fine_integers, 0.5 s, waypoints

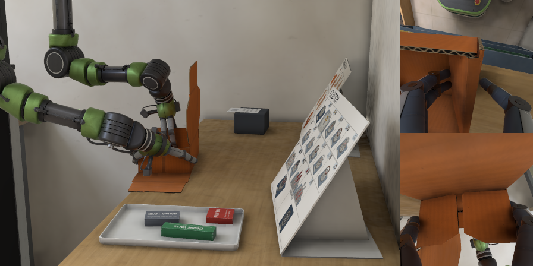R 455 -12 919, -3 83 -56, -100 -3 1, 126, tips 0 -89 137, 12 75 143, -12 89 139. L 432 187 910, 20 -11 -97, -8 99 -13, 51, tips 0 33 145, 12 -36 146, -12 -34 146. Base. Camera 904 -1536 1367, -21 95 -23, 98 22 -1
45462,-1164,91850,-16571,16137,8911,12610,0,-8945,13650,1152,7528,14348,-1152,8884,13877,43225,18668,90957,-1377,29318,-1748,5074,0,3299,14457,1152,-3588,14630,-1151,-3384,14613,0,0,0

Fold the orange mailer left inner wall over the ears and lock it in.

45470,-1114,91728,-16603,16085,8838,12610,0,-7896,14231,1152,5855,14834,-1152,8573,14033,43051,19449,90957,-1004,28701,-4660,3230,0,2354,14355,1151,-2415,14557,-1151,-2364,14525,32,-3,-2
